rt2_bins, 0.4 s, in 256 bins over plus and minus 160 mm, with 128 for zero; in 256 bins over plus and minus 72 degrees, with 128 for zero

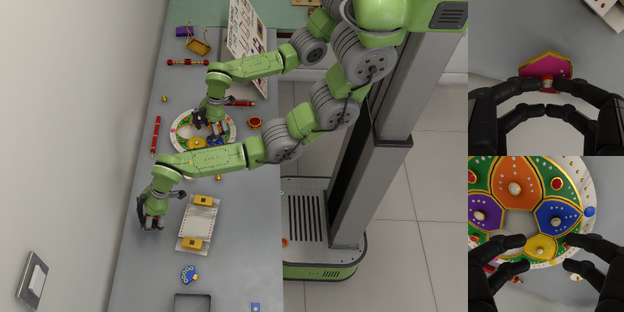R 457 -13 61, 18 12 -98, -66 75 -3, 44, tips 18 -30 131, 18 30 131, -18 29 131, -18 -29 131. L 619 335 65, 36 15 -92, -37 93 0, 10, tips 18 14 131, 18 -12 130, -18 -7 129, -18 7 129. Base. Camera 331 933 1269, 2 -58 -82, -100 -4 0

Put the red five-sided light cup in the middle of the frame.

0 67 93 131 122 136 130 166 128 128 128 128 128 128 128 128 128 128 128 128 116 52 136 128 127 105 255 128 126 127 128 130 127 128 130 127 128 126 127 128 128 128
